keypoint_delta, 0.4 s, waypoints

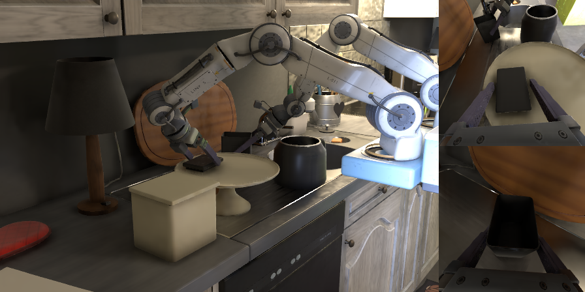R 63 465 1623, -76 64 12, 16 0 99, 80. L -49 389 1259, 39 70 60, 84 0 -55, 80. Camera 521, 0 27 96, 100 1 0

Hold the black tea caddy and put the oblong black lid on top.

R498502500501499508499499494 L500500500494500504506500496
